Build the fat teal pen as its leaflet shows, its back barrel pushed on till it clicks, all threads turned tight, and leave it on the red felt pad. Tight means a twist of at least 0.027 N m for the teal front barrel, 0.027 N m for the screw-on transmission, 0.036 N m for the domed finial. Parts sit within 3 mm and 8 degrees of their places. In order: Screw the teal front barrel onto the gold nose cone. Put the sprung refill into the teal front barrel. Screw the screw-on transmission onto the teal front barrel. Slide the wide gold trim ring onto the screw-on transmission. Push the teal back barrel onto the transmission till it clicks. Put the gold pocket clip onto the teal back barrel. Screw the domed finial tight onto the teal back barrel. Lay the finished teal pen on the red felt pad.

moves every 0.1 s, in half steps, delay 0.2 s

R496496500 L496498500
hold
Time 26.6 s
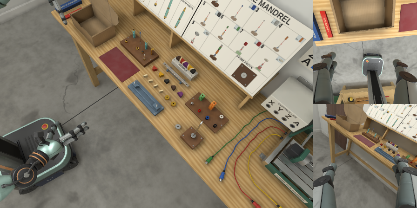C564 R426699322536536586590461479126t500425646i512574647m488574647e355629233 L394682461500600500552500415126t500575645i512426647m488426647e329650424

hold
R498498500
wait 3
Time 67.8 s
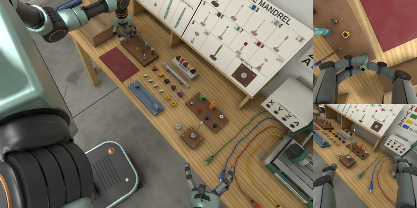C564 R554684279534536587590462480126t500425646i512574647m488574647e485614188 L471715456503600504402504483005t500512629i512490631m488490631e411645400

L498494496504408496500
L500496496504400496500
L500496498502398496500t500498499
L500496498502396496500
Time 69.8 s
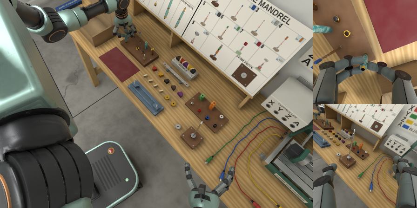C564 R554684279534536587590462480126t500425646i512574647m488574647e485614188 L471715456503600504402504481005t500512629i512490631m488490631e411646400

L498496496502410498500m500502498
L500498496502398496500
L500498498502396496500
L500500500504396496500m500503499
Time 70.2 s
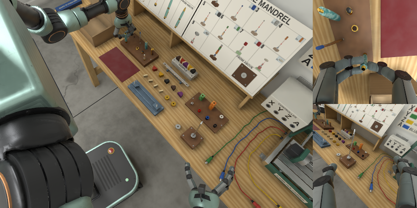C564 R554684279534536587590462480126t500425646i512574647m488574647e485614188 L471715456501600507426506433005t500512629i512490631m488490631e411646399

L500500500504398498500
L500498500502396498500t500497499i500502499
L500500498502418496500
L500506500502460498500
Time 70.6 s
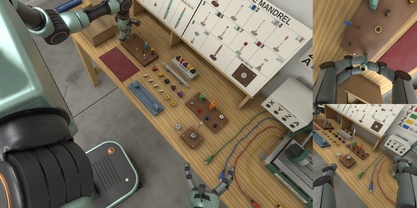C564 R554684279534536587590462480126t500425646i512574647m488574647e485614188 L471715456497600509492508401005t500512629i512490631m488490631e414646398

L498508500500512500500
L496504500498560502500t500498499m500502499
L494504498496592502500
L494504500496604504500
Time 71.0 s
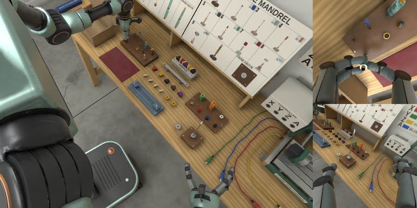C564 R554684279534536587590462480126t500425646i512574647m488574647e485614188 L471715456497600509491509401005t500512630i512490631m488490630e414646398

L494504500498606504500
L494504500498604504500
L494504502496604504500t500497498m500503499
L494504502496606504500
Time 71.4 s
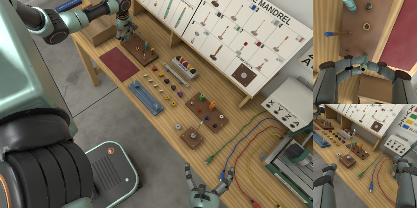C564 R554684279534536587590462480126t500425646i512574647m488574647e485614188 L471716456501600508426506433005t500512629i512490630m488490630e412646399

L494500502496582502500t500497499
L496496500498542502500
L496494500500492500500i500503499
L498494498502440498500t500498499i500502499m500502499
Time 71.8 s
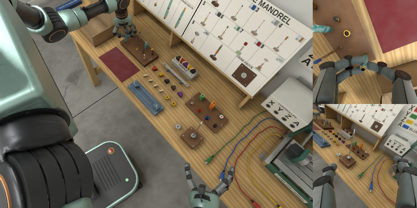C564 R554684279534536587590462480126t500425646i512574647m488574647e485614188 L471715456503600504402504482005t500512629i512490631m488490631e411645400

L498494498502410496500
L498496496502400496500
L500498496502398498500
L500500498504398498500
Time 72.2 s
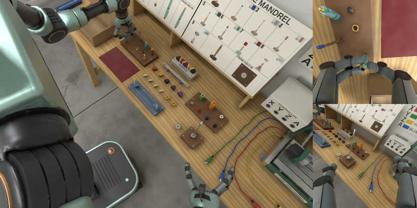C564 R554684279534536587590462480126t500425646i512574647m488574647e485614188 L471715456502600507427506432005t500512630i512490631m488490631e411646399

L502498500504396496500
L500498500502398496500
L500500500502418498500
L498506500502460498500
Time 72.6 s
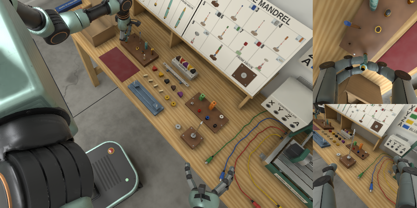C564 R554684279534536587590462480126t500425646i512574647m488574647e485614188 L471715456497600509493508401005t500512630i512490631m488490631e414646398

L498508498500512500500
L494506498498562502500
L494504500496592504500
L494504502496602504500t500497499m500503499
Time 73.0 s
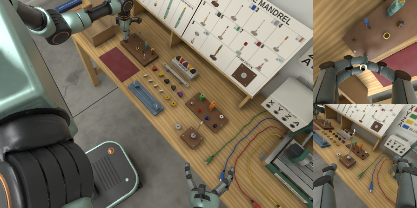C564 R554684279534536587590462480126t500425646i512574647m488574647e485614188 L471716456498600509482509402005t500512629i512490630m488490630e414646398

L494504502496604502500
L494504502496604502500i500503500
L494502502498604504500
L494502502498606504500
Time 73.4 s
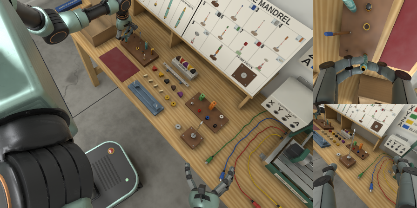C564 R554684279534536587590462480126t500425646i512574647m488574647e485614188 L471716456501600507426506433005t500512629i512490630m488490630e412646399

L496504502498584502500
L496504500498544502500
Lt500498499i500502499m500502499
hold
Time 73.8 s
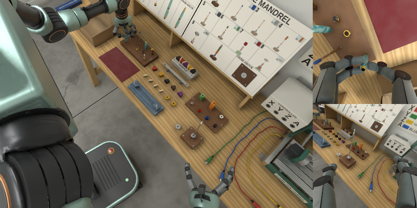C564 R554684279534536587590462480126t500425646i512574647m488574647e485614188 L471716456503600505402504482004t500512630i512490631m488490631e411645400

hold
L496498500
L496492500500494500500
L496492500500460498500
L498494498502422496500i500502499
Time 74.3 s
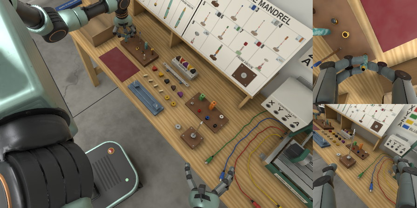C564 R554684279534536587590462480126t500425646i512574647m488574647e485614188 L471715456503600505403504477005t500512630i512490631m488490631e411646400

L498496498504402496500
L500496496504398496500
L500496496502398498500
L502496498502398496500
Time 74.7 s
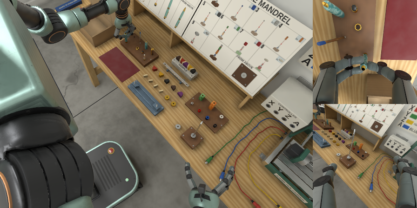C564 R554684279534536587590462480126t500425646i512574647m488574647e485614188 L471715456501600508433507426005t500512630i512490631m488490631e411646399

L502496500502398496500t500498499
L500498498502404496500
L498502498502438498500m500502499
L498508500502482500500
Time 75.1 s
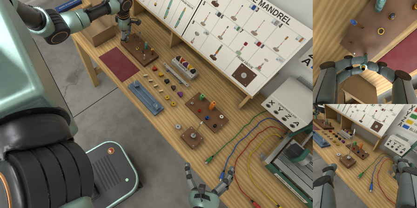C564 R554684279534536587590462480126t500425646i512574647m488574647e485614188 L471715456497600509500509400005t500512630i512490631m488490631e414646398

L496506500500538502500
L494504500498580502500
L494504500496602504500
L494504500496604504500
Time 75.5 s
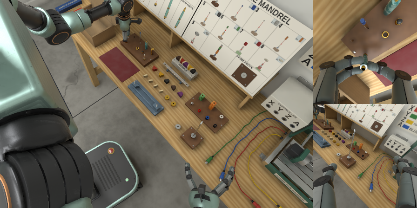C564 R554684279534536587590462480126t500425646i512574647m488574647e485614188 L471716456498600509482509402005t500512630i512490631m488490630e413646398

L494504500496604504500
L494504502496604504500t500497498
L494504502496606504500
L494502502498598502500
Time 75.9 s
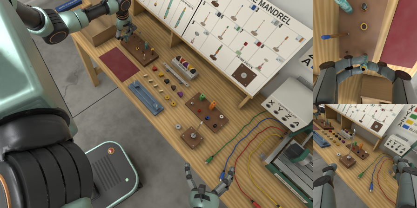C564 R554684279534536587590462480126t500425646i512574647m488574647e485614188 L471716456501600507420505440005t500512629i512490630m488490630e412646399

L496498500498564502500
L496494500498520500500
L496494498500464498500t500498499
L498494498502422498500
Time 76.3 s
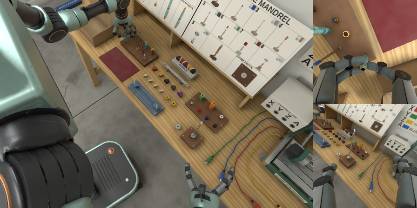C564 R554684279534536587590462480126t500425646i512574647m488574647e485614188 L471715456503600504402504481005t500512629i512490631m488490631e411646400

L500496496504400498500
L500496498504396498500
L498498498502396496500
L500498498502398496500
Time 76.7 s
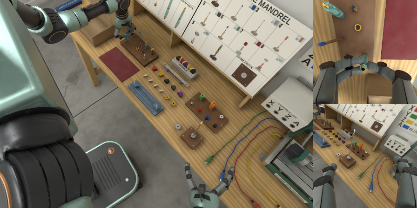C564 R554684279534536587590462480126t500425646i512574647m488574647e485614188 L471715456500600508433506426005t500512629i512490631m488490631e412646399

L500500498502398496500
L500500500502402498500t500498499
L500504500502440498500
L498506500502484500500
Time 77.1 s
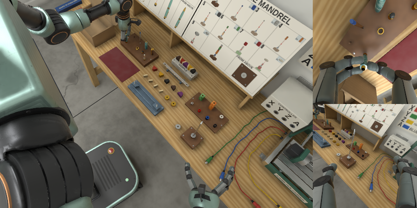C564 R554684279534536587590462480126t500425646i512574647m488574647e485614188 L471715456497600508500508400005t500512629i512490631m488490631e414646398

L496506498500538502500
L494504498498578502500i500502499
L494504500496600502500
L494504502496604504500i500503499
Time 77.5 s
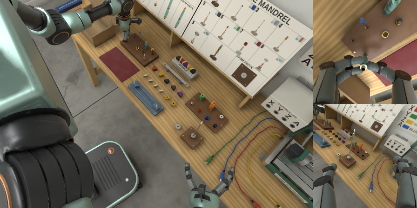C564 R554684279534536587590462480126t500425646i512574647m488574647e485614188 L471716456498600509482509402005t500512629i512490631m488490630e414646398

L494504502496604504500t500497499
L494504500496606504500m500502499
L494504502496606502500
L494502502498598502500
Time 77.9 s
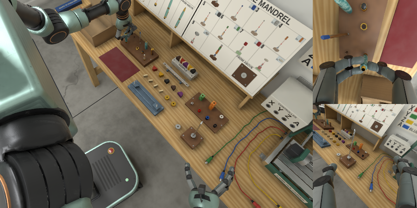C564 R554684279534536587590462480126t500425646i512574647m488574647e485614188 L471716456502600506415505447005t500512629i512490630m488490630e412646399

L494498502498566502500
L496494500500518502500
L498492498500464500500t500498499m500502499
L498494498502422498500
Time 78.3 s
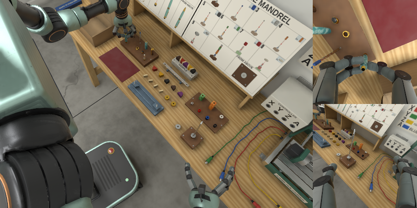C564 R554684279534536587590462480126t500425646i512574647m488574647e485614188 L471715456503600505403504477005t500512630i512490631m488490631e411646400

L498496498504402496500i500502498
L500496496504398496500
L500498498502398496500
L500498500502398496500
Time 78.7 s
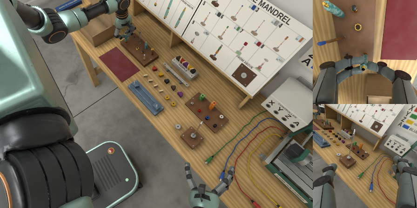C564 R554684279534536587590462480126t500425646i512574647m488574647e485614188 L471715456501600508433506426005t500512630i512490631m488490631e411646399

L500500500502396496500
L502500498502406498500
L500504498502440498500i500503499
L498506500502482500500
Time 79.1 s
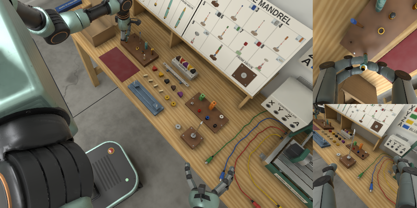C564 R554684279534536587590462480126t500425646i512574647m488574647e485614188 L471715456497600509499508400005t500512630i512490630m488490630e414646398

L494506500500538502500i500502499
L494506498498580502500i500502499
L494504500496600502500t500497499
L494504502496604504500t500497498i500503499
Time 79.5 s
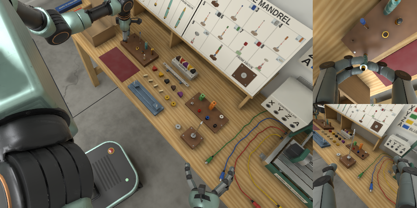C564 R554684279534536587590462480126t500425646i512574647m488574647e485614188 L471716456498600509482509402005t500512630i512490630m488490630e414646398

L494504502496606504500
L494504502496606504500m500502500
L494502502496606504500
L494502502498598502500t500496499
